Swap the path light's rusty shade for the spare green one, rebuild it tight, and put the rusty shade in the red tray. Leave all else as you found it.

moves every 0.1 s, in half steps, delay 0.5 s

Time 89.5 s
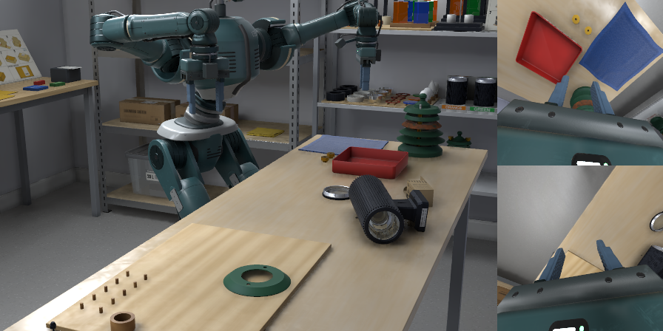C515 R472579663500600500591499542061e407533699 L600584781500600499509501600042e595531856

L598502530500520498500
L587516527500520498500
L567528520500518498500
L537522510500510498500
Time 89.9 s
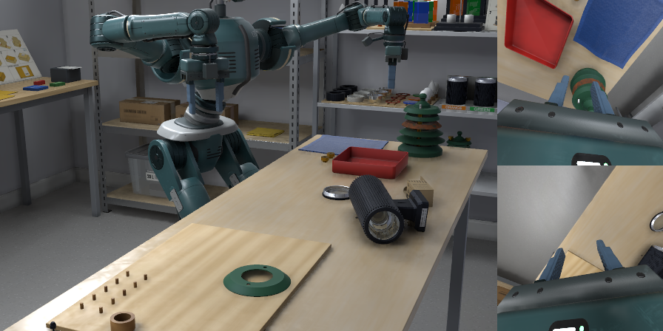C515 R472579663500600500591500542061e407533699 L619584788499600499522501598042e596533858

hold
L500500500
hold
L500504500
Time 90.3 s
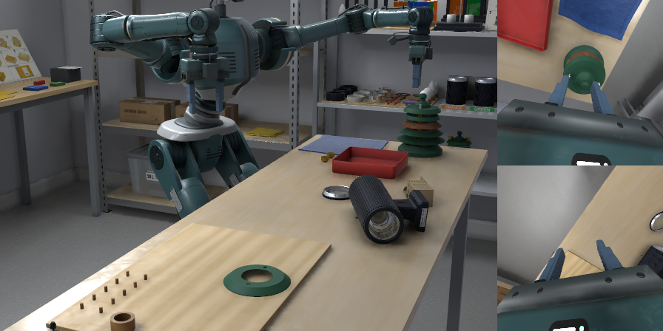C515 R472579663500600500591499542061e407533699 L639586795499600500536501593042e597536855

L500518498
L500534500e502508502
L500536500e502506500
L500526500
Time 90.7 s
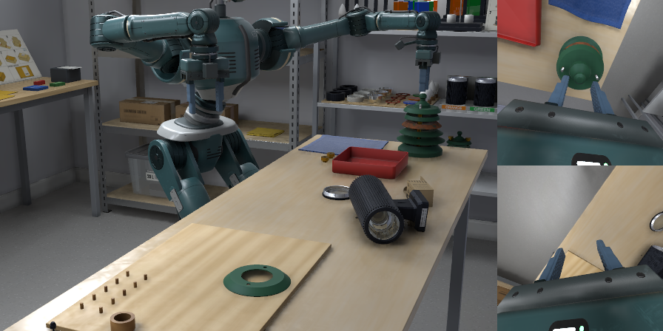C515 R472579663500600500591499542061e407533699 L642588795500600500539500592042e597537855

L498514500
hold
hold
hold
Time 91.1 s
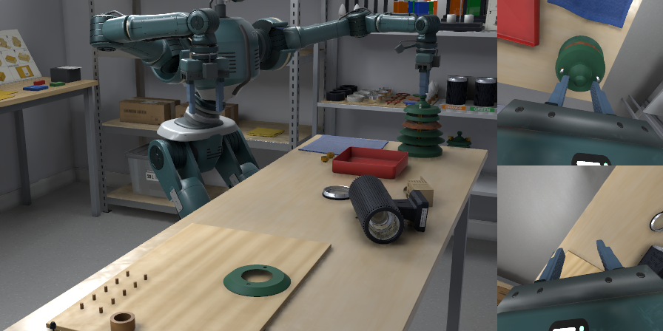C515 R472579663500600500591500542061e407533699 L642593795500600500539500592042e597538855

L500500500500500500460
L500500500500500500460
L500500500500500500464
hold
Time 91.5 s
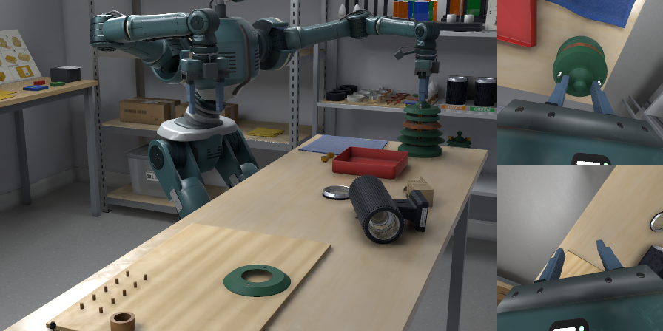C515 R472579663500600500591500542061e407533699 L642596795500600500539500592042e597539856

hold
hold
L500490500
L500474500
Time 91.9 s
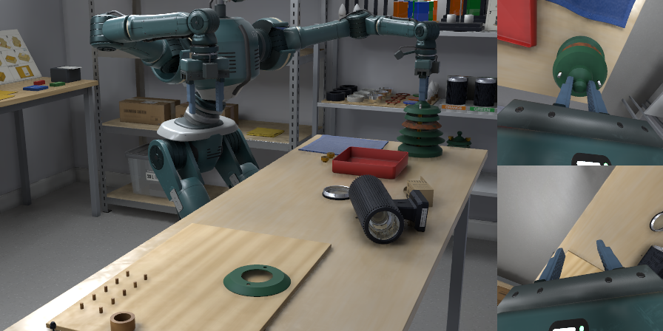C515 R472579663500600500591500542061e407533699 L642596795500600500538500592024e597539856

L500454498
L498436498
L479442485
L446464461e494476492
L425486442
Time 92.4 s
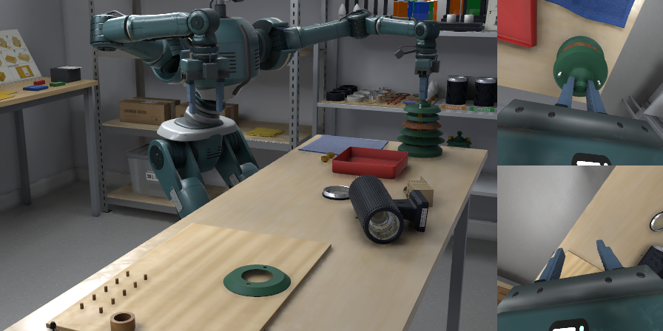C515 R472579663500600500591500542061e407533699 L642592795500600500539500592023e597538855

L416496435
L414500437
L416500437e498484466
L416500435e496482458
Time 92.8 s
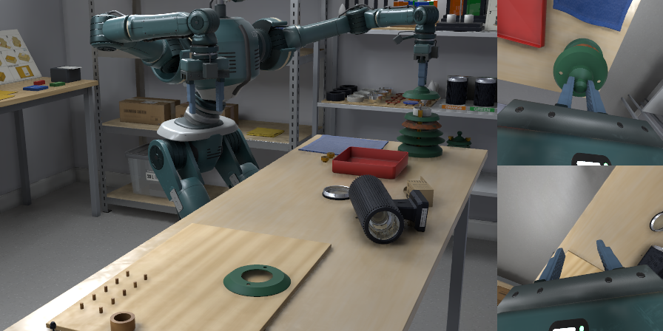C515 R472579663500600500591500542061e407533699 L634582789500600500538500592023e596534854

L418500437e495484454
L416500437e493486450
L416498437500500502500e489486443
L416500437e486484437
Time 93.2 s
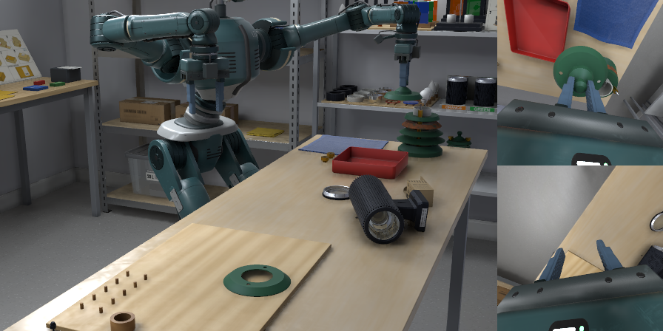C515 R473578663500600500591500542061e407533699 L617582777500600500538500592023e596531848

L418500437
L416498435
L418500437
L418500437
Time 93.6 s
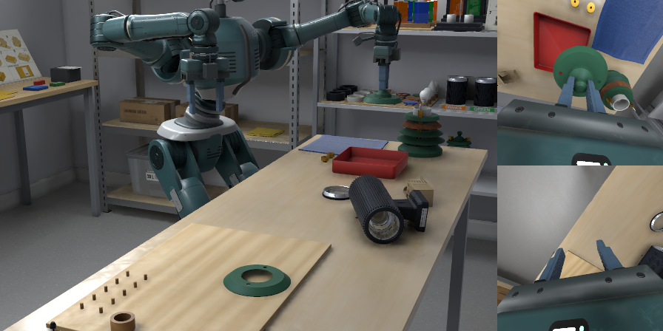C515 R472579663500600500591500542061e407533699 L599582762500600500538500592023e594527836

L416500437e462488426
L416498437e458488427
L416498435500500500500e452494425
L418502435e448500427
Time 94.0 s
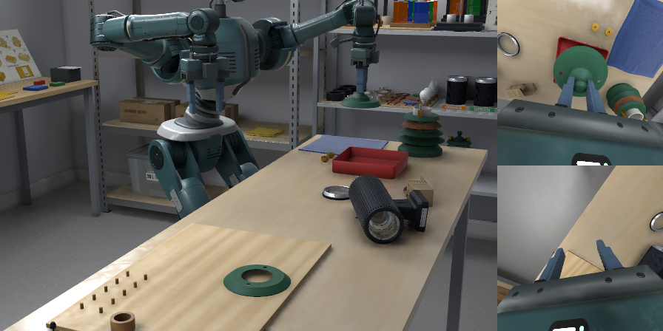C515 R472579663500600500591500542061e407533699 L580582747500600500538500592023e590525821

L416506435e444504429
L419516439e444512433
L423534441e444522435
L433554448e449532443
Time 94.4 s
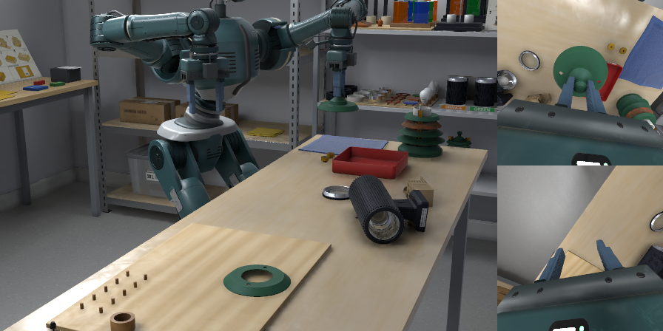C515 R472579663500600500591500542061e407533699 L559582731500600500538500592023e580523805

L448572459e461540454
L464590472e474550464
L479600483e485552475
L490602493e495552484
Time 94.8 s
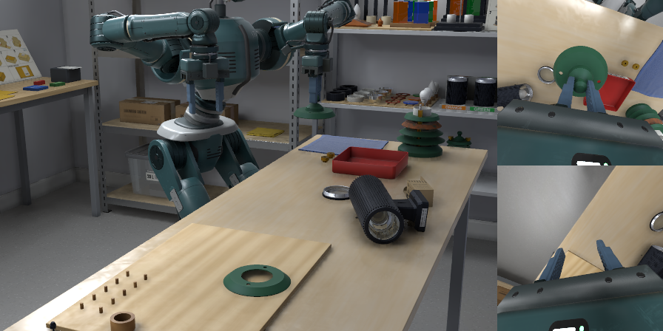C515 R472579663500600500591500542061e407533699 L544586719500600500539500592023e567526789

L496602498e497554486
L500594500e499554490
L502582500e496546492
L500556500e494530494
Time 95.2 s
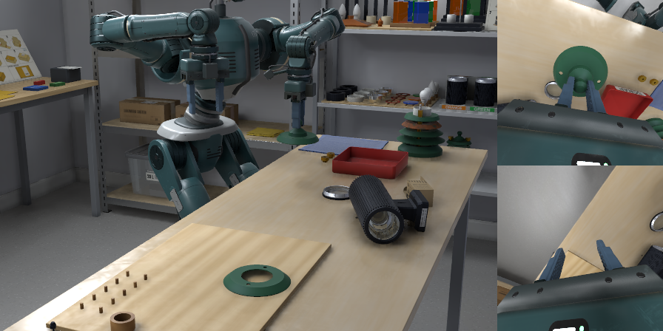C515 R472579663500600500591500542061e407533699 L535605712500600500538500592023e561537781

L500532500
L500516500
hold
hold
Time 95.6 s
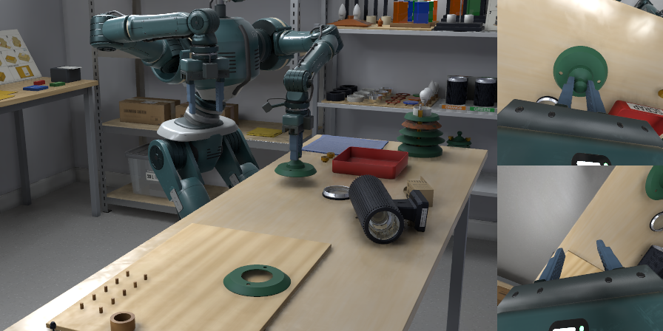C515 R472579663500600500591500542061e407533699 L535627712500600500539500592023e560548778

L500504502500500500540
L500502502500500500540
L500498500500500500540
L500492500500500500539
L500476500
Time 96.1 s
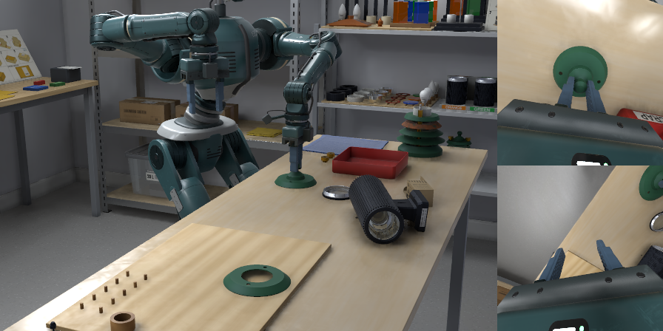C515 R472579663500600500591500542061e407533699 L534631712500600500539500592023e559551777

L502456500
L502428500500490500500
L504406504500480500500e507442512
L509398511500474500500e509434517
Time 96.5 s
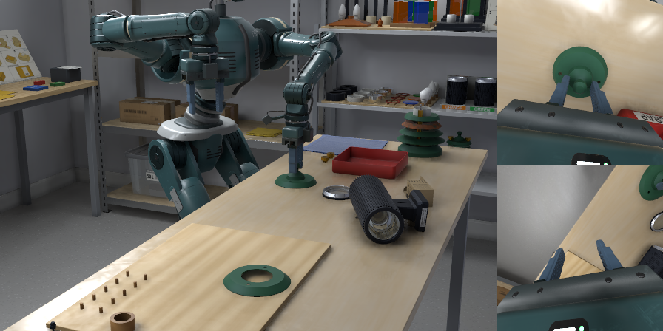C515 R472579663500600500591500542061e407533699 L534630712500600500539500592053e559550778

L521404517502468500500e516440527
L538414528502464500500e528446536
L554428541500464500500e541450548
L567448552500464500500e551458559
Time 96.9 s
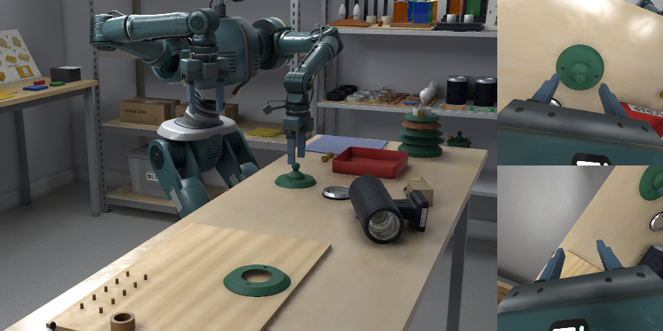C515 R472579663500600500591500542061e407533699 L535618712500600500534500594074e561542780

L577466559502466500500e554470565
L583482561502468500500e554480569
L583494561500470500500e550488569
L582500563500472500500e546490571
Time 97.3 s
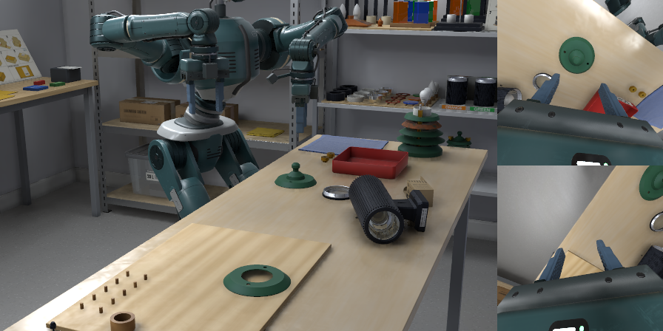C515 R472579663500600500591499542061e407533699 L541598717500600500509500600074e567529788

L582500563500474500500
L584500563502474500500
L582500563502472500500
L582498563500472500500e528500570
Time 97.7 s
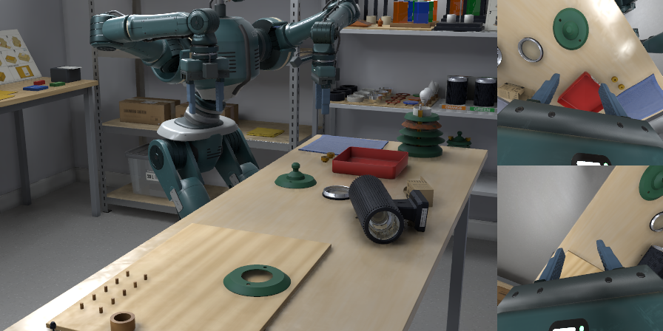C515 R472579663500600500591499542061e407533699 L560591732500600499480501598074e579524803

L582498563500474500500e522500567
L582500563500472500500e518506563
L584500563500472500500e516508563
L583500561500474500500
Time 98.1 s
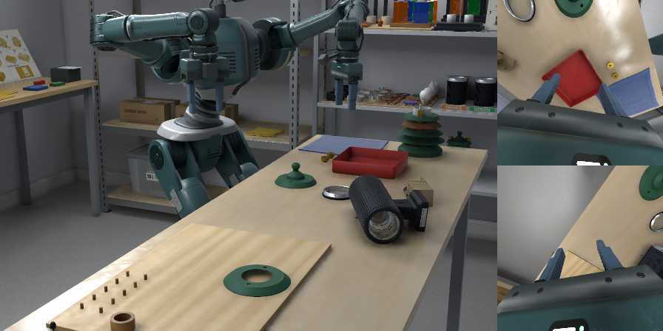C515 R472579663500600500591499542061e407533699 L576591744500600500463500593074e588524819

L582500563502472498500
L582500563502472498500
L584498563500472500500e505510546
L584498563500474500500e502508540
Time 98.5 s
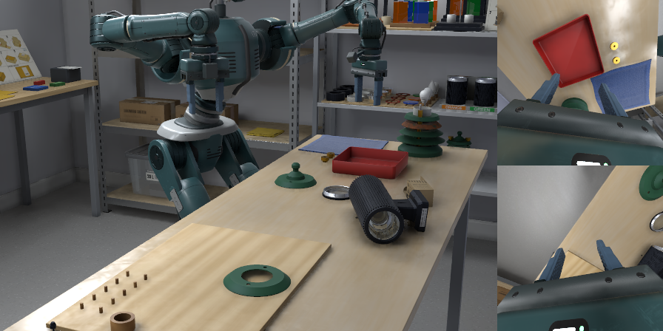C515 R472579663500600500591499542061e407533699 L595591759500600499444500583074e593525835

L584498563500474500500e506522536
L583500561500472500500e508530533
L581504561500472498500e504522526
L571518554500474498500e503516516
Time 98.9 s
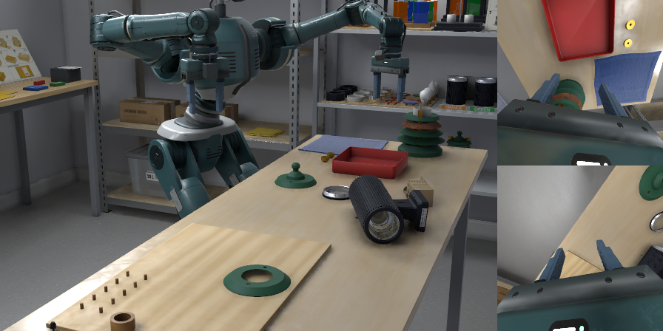C515 R472579663500600500591499542061e407533699 L613591773500600500427500569074e595528846

L558528543500476500500
L535520524500484500500
hold
L500500498
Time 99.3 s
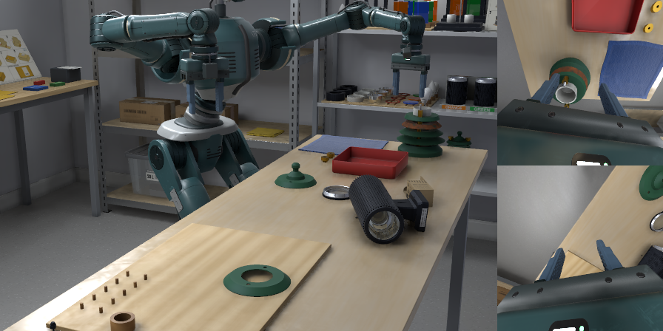C515 R472579663500600500591499542061e407533699 L634591789500600499413500550074e596532854

hold
hold
hold
hold
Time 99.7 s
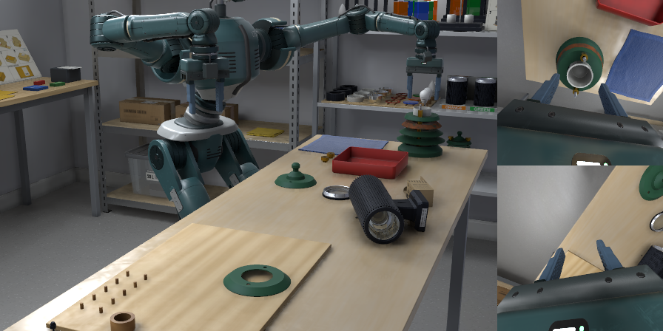C515 R472579663500600500591500542061e407533699 L642595795500600499408500539074e597535855

L498498498
hold
hold
hold
L500530502
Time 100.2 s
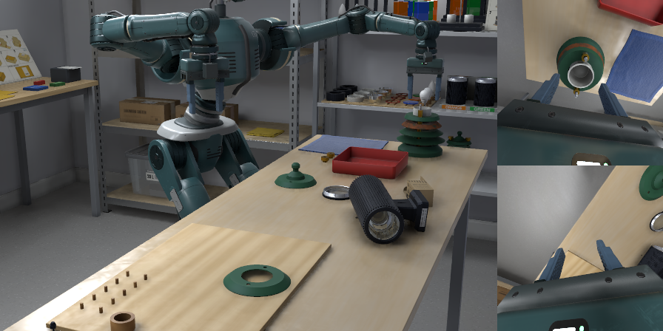C515 R472579663500600500591500542061e407533699 L642595795500600500408500539074e597535855

L500556502
L500554502
L500532500
L500514500
hold
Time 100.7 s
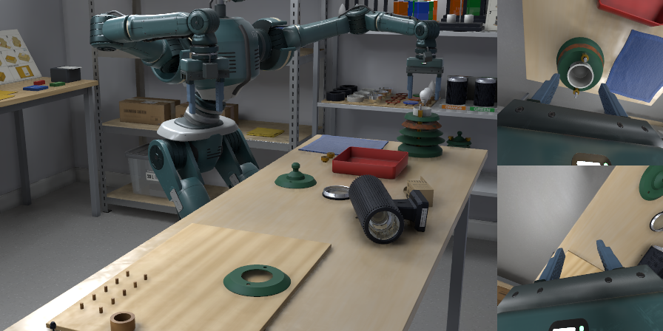C515 R472579663500600500591499542061e407533699 L642597795500600499408500539074e597536855

L500502500
hold
L500500500500500500479
hold
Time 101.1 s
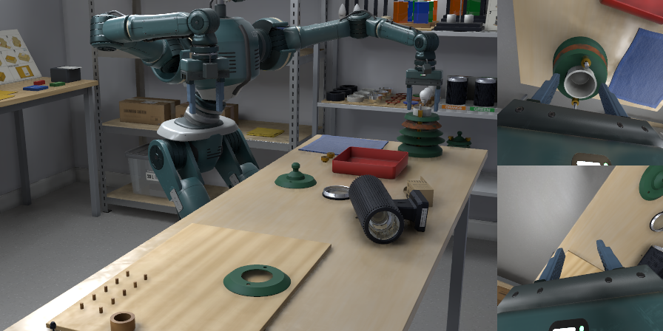C515 R472579663500600500591500542061e407533699 L642606795500600500408500539074e598539855

hold
hold
hold
hold
